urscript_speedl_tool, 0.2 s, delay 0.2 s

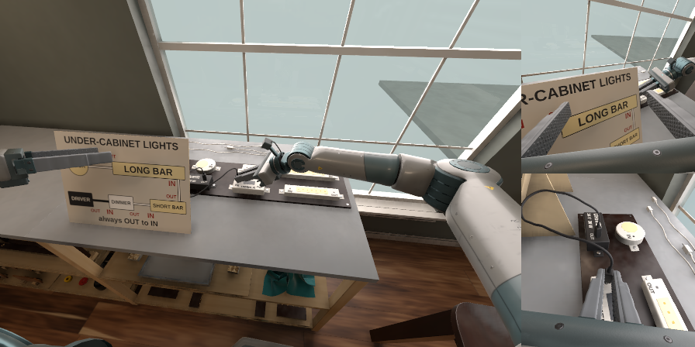R -75 497 521, -74 60 30, 38 0 93, 13. L -402 295 390, 66 35 67, 75 -32 -57, 128. Base. Head 9 42. Camera 568, 0 68 74, 100 0 0

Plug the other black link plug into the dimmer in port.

speedl(in_tool([-0.031, -0.002, 0.021, 0.00, 0.00, 0.00]), a=5) # right
rq_move(255) # right
speedl(in_tool([0.000, 0.002, -0.001, 0.00, 0.00, 0.00]), a=5) # left
rq_move(0) # left
set_base([0.000, 0.000, 0.00])
set_head([0.00, 0.00])
